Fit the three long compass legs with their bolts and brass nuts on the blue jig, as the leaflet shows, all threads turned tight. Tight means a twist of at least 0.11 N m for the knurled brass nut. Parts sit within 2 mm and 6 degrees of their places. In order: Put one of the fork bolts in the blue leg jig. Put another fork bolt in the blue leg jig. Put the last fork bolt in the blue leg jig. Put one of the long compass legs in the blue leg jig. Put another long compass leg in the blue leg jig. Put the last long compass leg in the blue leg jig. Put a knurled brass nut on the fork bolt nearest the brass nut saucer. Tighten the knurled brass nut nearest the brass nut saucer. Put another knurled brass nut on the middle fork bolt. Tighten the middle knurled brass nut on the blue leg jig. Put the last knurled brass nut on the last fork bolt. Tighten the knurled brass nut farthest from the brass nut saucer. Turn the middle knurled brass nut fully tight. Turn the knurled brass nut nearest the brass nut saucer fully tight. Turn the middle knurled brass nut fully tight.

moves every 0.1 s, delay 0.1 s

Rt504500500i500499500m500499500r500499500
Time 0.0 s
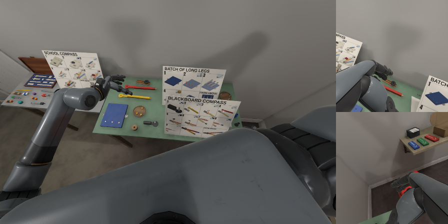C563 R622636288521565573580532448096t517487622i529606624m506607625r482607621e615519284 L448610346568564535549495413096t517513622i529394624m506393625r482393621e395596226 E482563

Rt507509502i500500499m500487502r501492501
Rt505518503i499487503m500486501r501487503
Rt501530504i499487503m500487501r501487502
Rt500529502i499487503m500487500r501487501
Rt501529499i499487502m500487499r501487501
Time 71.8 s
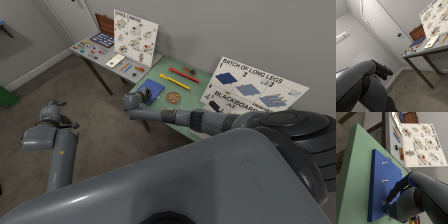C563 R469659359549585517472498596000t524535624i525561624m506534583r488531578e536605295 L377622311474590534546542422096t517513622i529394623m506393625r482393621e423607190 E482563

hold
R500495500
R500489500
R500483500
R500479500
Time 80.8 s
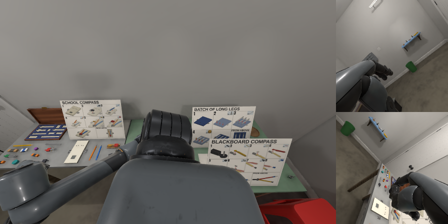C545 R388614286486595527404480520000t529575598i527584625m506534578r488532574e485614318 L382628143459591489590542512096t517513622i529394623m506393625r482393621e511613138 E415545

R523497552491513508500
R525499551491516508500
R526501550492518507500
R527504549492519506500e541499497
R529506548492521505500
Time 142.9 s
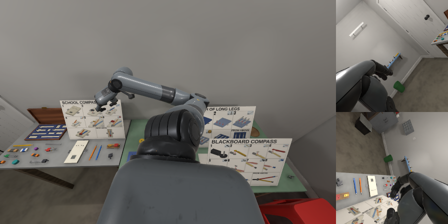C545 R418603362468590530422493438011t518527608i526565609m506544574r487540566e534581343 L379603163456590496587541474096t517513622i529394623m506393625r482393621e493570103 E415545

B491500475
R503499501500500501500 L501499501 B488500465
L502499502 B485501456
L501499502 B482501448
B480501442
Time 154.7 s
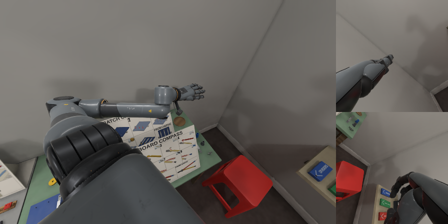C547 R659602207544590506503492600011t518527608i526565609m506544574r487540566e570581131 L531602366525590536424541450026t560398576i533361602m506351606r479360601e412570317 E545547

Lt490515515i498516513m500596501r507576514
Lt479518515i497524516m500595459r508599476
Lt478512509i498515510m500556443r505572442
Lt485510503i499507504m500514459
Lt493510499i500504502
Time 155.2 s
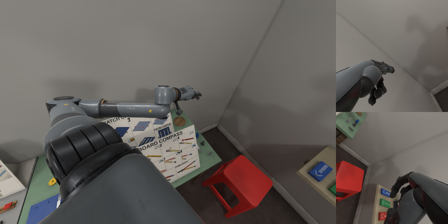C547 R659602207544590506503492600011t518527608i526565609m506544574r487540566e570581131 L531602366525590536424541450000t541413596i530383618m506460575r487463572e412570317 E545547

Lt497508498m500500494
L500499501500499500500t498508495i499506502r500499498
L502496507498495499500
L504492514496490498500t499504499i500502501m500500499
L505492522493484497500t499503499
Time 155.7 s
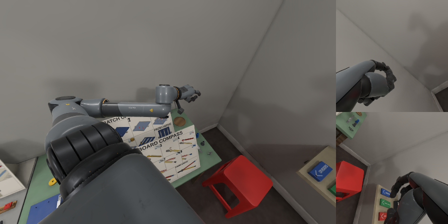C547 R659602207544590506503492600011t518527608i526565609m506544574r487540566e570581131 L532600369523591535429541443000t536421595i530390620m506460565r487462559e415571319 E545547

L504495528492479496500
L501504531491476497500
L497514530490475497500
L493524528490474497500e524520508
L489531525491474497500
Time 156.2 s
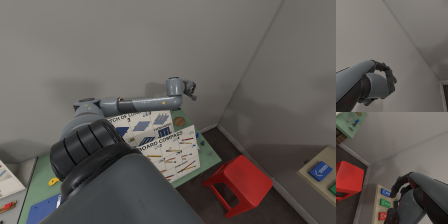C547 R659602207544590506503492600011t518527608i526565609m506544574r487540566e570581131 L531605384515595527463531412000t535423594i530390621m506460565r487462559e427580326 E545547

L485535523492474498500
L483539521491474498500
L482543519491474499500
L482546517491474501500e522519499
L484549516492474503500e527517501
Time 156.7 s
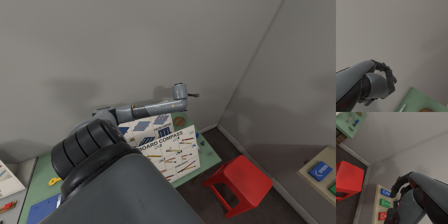C547 R659602207544590506503492600011t518527608i526565609m506544574r487540566e570581131 L524625394508598516505516401000t535423594i530390621m506460565r487462559e436590325 E545547

L486551516493474505500e532517501
L486552514493475507500e536515501
L484551511493475508500
L479548506493475510500
L475546502494476510500
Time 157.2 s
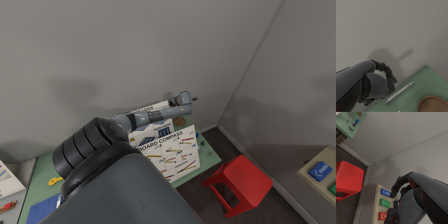C547 R659602207544590506503492600011t518527608i526565609m506544574r487540566e570581131 L513654400490600500554505416000t535423594i530390621m506460564r487462559e457600325 E545547

L476542499495480509500
L478538497496484508500
L485530497498490505500
L493522498499496502500
L498511499
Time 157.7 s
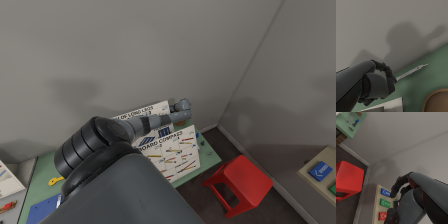C547 R659602207544590506503492600011t518527608i526565609m506544574r487540566e570581131 L504672399480597490572508431000t535423594i530390621m506460565r487462559e469602324 E545547

hold
hold
hold
Le498497503
Le496492508
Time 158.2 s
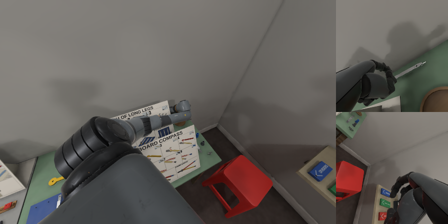C547 R659602207544590506503492600011t518527608i526565609m506544574r487540566e570581131 L504674399480597490572508431000t535423594i530390621m506460564r487462559e470602324 E545547

L501499501e494488512
Le493485514
Le494483515
Le496482514
Le498482514
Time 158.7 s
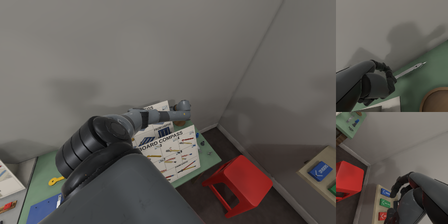C547 R659602207544590506503492600011t518527608i526565609m506544574r487540566e570581131 L504674399480597490572508431000t535423594i530390621m506460564r487462559e467594331 E545547

Le499481513
Le500481513
hold
hold
hold
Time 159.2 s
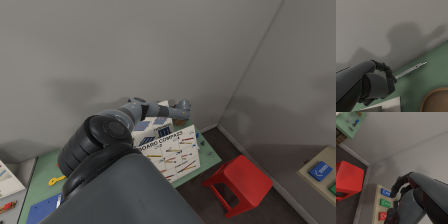C547 R659602207544590506503492600011t518527608i526565609m506544574r487540566e570581131 L504673399480597490572508431000t535423594i530390621m506460564r487462559e467587336 E545547

L498507505
L495514511
L494517513
L496518512
L497517507
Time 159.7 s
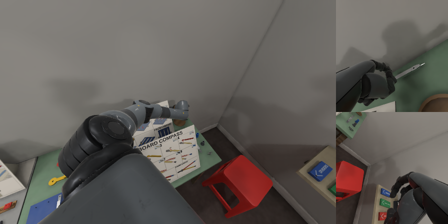C547 R659602207544590506503492600011t518527608i526565609m506544574r487540566e570581131 L502680404480597489572507431000t535423594i530390621m506460564r487462559e474590333 E545547

L498514503501500500500
L500510501
L501507499
L503504495
L503501491
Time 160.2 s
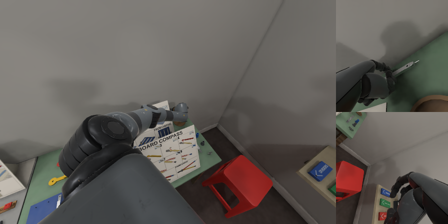C547 R659602207544590506503492600011t518527608i526565609m506544574r487540566e570581131 L502686404480597490572508431000t535423594i530389621m506460564r487462559e480593331 E545547

L505500489e491497504
L505499489e493497503
L505499489e494499502
L505500489i500501500
L505501490
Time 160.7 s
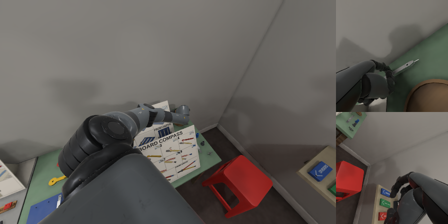C547 R659602207544590506503492600011t518527608i526565609m506544574r487540566e570581131 L504685399480597490572508431000t535423594i530389620m506460564r487462559e476592332 E545547

L504500492i500502500
L502496496
L500491500
L498487503i500499500
L498485504i500499500
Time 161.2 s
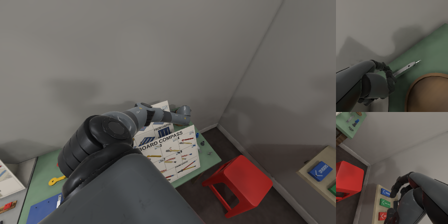C547 R659602207544590506503492600011t518527608i526565609m506544574r487540566e570581131 L505682397480597490572508431000t535423594i529391620m506460564r487462559e472591333 E545547

L498485505
L498488504
L499493502
hold
hold
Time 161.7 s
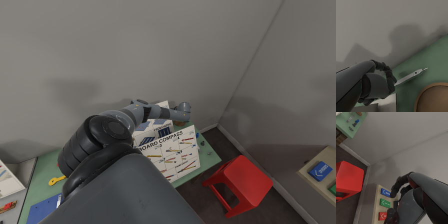C547 R659602207544590506503492600011t518527608i526565609m506544574r487540566e570581131 L505677398480597490572508431000t535423594i530390620m506460564r487462559e469589335 E545547

hold
Lt500502502
Lt499515515i500501501m500499502
Lt494544530i500503503m500499505r500500502
Lt487570528i499504503m500498507r500499505
Lt486566514m500499506
Lt488546499i500503501m500498505r500498504
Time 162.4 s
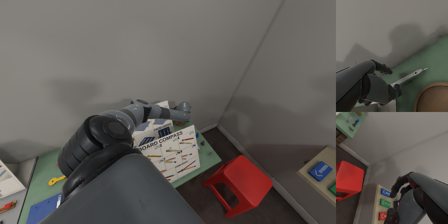C547 R659602207544590506503492600011t518527608i526565609m506544574r487540566e570581131 L505677398480597490572508431034t527476627i529393623m506458570r487462563e470589335 E545547

Lt493526495m500498504r500498503
hold
Lm500499501
Lt499502499
hold
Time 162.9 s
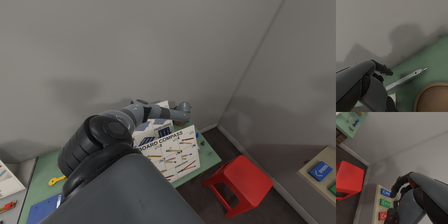C547 R659602207544590506503492600011t518527608i526565609m506544574r487540566e570581131 L505677398480597490572508431070t518512622i529395624m506456575r487460566e470589335 E545547

Lt499496501i499510501
Lt500490502i499516501
Lt500485501i499515498
Lt500485496i499513490
Lt500489492i499512485
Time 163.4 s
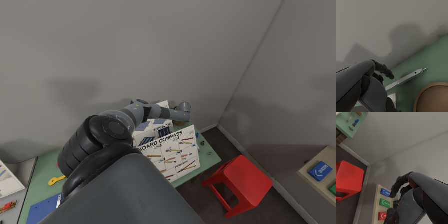C547 R659602207544590506503492600011t518527608i526565609m506544574r487540566e570581131 L505677398480597490572508431049t517500624i527412623m506456575r487460566e470589335 E545547

Lt500489486i499510488
Lt500489488i499510494
Lt500489492i499510498
Lt500490497i499505500
Lt500494499i500504500
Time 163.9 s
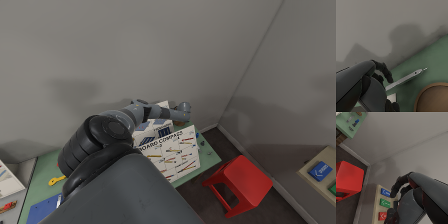C547 R659602207544590506503492600011t518527608i526565609m506544574r487540566e570581131 L505677398480597490572508431022t517481608i526430609m506456575r487460566e470589335 E545547

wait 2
Lt500499500
hold
Lt500498500
Lt500500499i500502499
L497501502t500499500i500500499
L492503507499501501500i500499500
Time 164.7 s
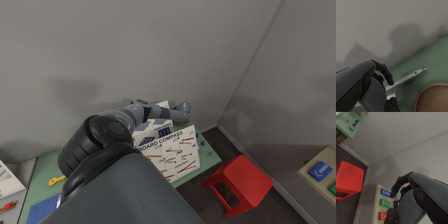C547 R659602207544590506503492600011t518527608i526565609m506544574r487540566e570581131 L505677398480597490572508431014t517475608i526433609m506456575r487460566e470589335 E545547

L487504511498501502500
L486504512498501502500i500500501
L488504512498502502500
L489504510
L492502507499501501500
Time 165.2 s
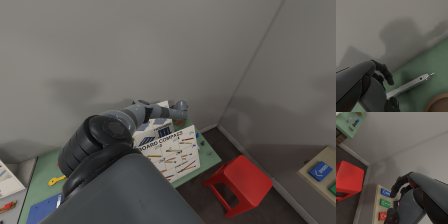C547 R659602207544590506503492600011t518527608i526565609m506544574r487540566e570581131 L499679403477596487570508429014t518475608i526433609m506456575r487460566e472589334 E545547

L495501503
hold
hold
hold
L500507500
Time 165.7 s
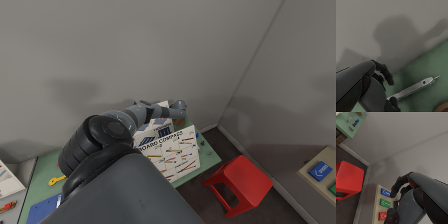C547 R659602207544590506503492600011t518527608i526565609m506544574r487540566e570581131 L497680405476596487570508429013t518475608i526433609m506456575r487460566e473590334 E545547

L500514500
L501516499
L501513500
L500509500
L500506500
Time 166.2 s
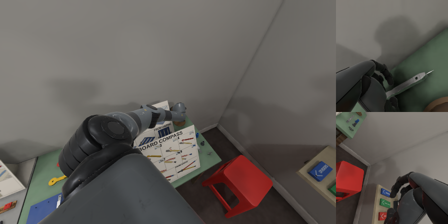C547 R659602207544590506503492600011t518527608i526565609m506544574r487540566e570581131 L497687405476596486570508429013t518475608i526433609m506456575r487460566e480594330 E545547

hold
hold
hold
Lt500498500i500503499
Lt500495500i499505500
hold
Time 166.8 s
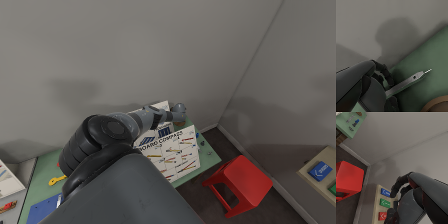C547 R659602207544590506503492600011t518527608i526565609m506544574r487540566e570581132 L497687405476596487570508429010t517473607i526436609m506456575r487459566e482594330 E545547

Li500505500
Li499505500
Lt500499500i499505500
Lt500498500i499505500
Lt500497500i500499500
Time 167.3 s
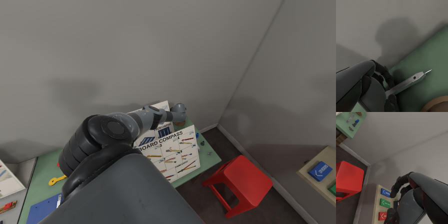C547 R659602207544590506503492600011t518527608i526565609m506544574r487540566e570581131 L497687405476596487570508429003t517469607i525443609m506456575r487460566e482594330 E545547

Lt500496500i500498500
Lt501499499i500502499
Lt501497498i499506498m500500498r500500498
Lt501494497i499510496m500500497r500500497
Lt501493497m500500497
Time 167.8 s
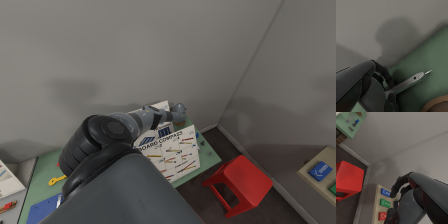C547 R659602207544590506503492600011t518527608i526565609m506544574r487540566e570581131 L497687405476596487570508429000t517467607i525444608m506456574r487459565e482594330 E545547

L500499500t501492497i499508496m500500497r500500497
L500497500m500500497r500500497
L500494500t502491497m500500497
L500492500i499509496m500500497r500500497
L500490500
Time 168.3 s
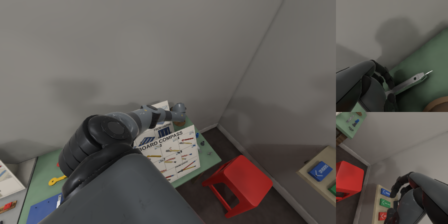C547 R659602207543590506503492600011t518527608i526565609m506544574r487540566e570581131 L497686405476596487570508429000t517466607i525445609m506456568r487459560e478593331 E545547

L500489500m500500497r500499497
L500490500e491492507
L500492500t502491496m500500497r500499498
hold
hold
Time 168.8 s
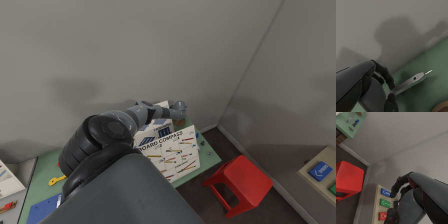C547 R659602207544590506503492600011t518527608i526565609m506544574r487540566e570581131 L497681405476596487570508429000t517467608i525445609m506456564r487458557e474590334 E545547

L500499500
hold
hold
Le500505497
Le500510493
Le501512491
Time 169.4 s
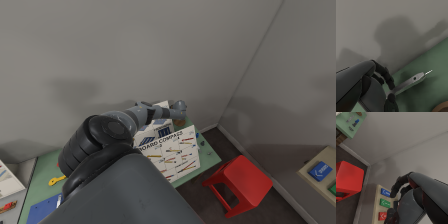C547 R659602207544590506503492600011t518527608i526565609m506544574r487540566e570581131 L497681405476596487570508429000t517467608i525445609m506456564r487458557e474592332 E545547

Le502512491
Le503511491
hold
Le502505496
L499500500
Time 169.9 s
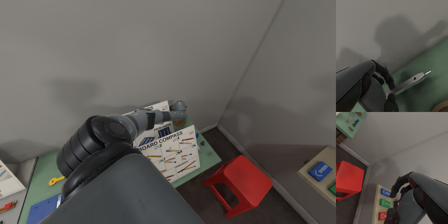C547 R659602207544590506503492600011t518527608i526565609m506544574r487540566e570581131 L497681405476596487570508429000t517467608i525445609m506456564r487458557e475596329 E545547

hold
hold
L501498500
L504490500
L508481499501501499500
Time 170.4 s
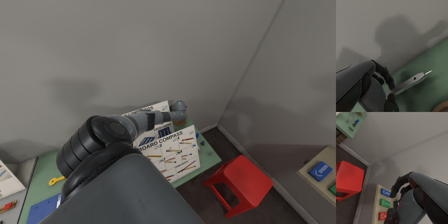C547 R659602207544590506503492600011t518527608i526565609m506544574r487540566e570581131 L497680405476596487570508429000t517467608i525445609m506456564r487458557e474597329 E545547

L518472497503504496500
L527467495504506495500
L533464494504508494500i499509494m500499499r500499499
L535462493504510494500
L532458493505511494500
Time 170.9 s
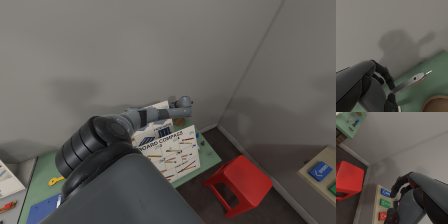C547 R659602207544590506503492600011t518527608i526565609m506544574r487540566e570581131 L510664403483598495562507422000t517467608i525445609m506455564r486458556e466595330 E545547

L528455492505511494500e483489507
L522453492504512495500
L518451492503512496500
L515449492503512497500
L513448493503512497500
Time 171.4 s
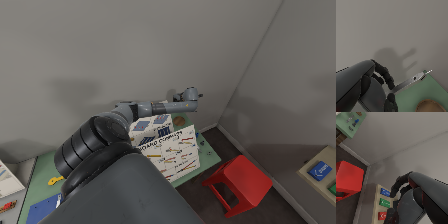C547 R659602207544590506503492600011t518527608i526565609m506544574r487540566e570581131 L524636399493599507543510410000t517467608i525445609m506455563r486457556e455588334 E545547

L511448493503513497500e484481507
L509448492503514497500e484480507
L508447492503515497500e484481505
L508448492503516497500e484481504
L509448491504518496500e482479503
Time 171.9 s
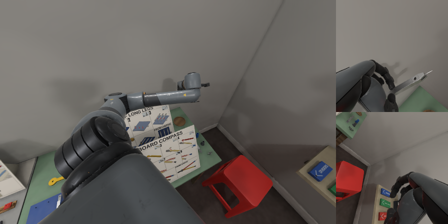C547 R659602207544590506503492600011t518527608i526565609m506544574r487540566e570581131 L529611396500599514521514403000t517467608i525445609m506455563r486457556e448580336 E545547

L509451489504520495500
L507460484503523494500
L504473479503525494500
L499494470504525496500
L496513464506524498500
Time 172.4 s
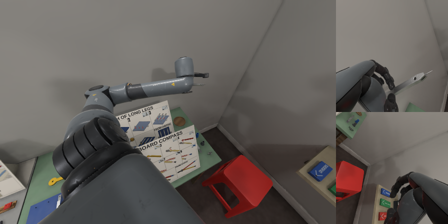C547 R659602207543590506503492600011t518527608i526565609m506544574r487540566e570581131 L532591385518597518477522405000t517467608i525445609m506455563r486457556e431570333 E545547

L496521468511519500500
L499520477514513501500
L501515487512508501500
L502510494509505501500
L501505497
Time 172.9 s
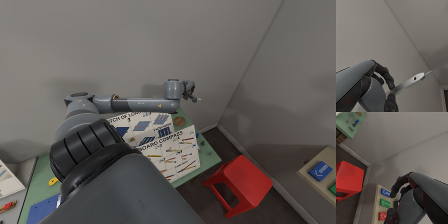C547 R659602207544590506503492600011t518527608i526565609m506544574r487540566e570581131 L532599375522592532457539418000t517467608i525445609m506455563r486457556e421572325 E545547

L500502499
hold
hold
hold
B500500507
B500500520
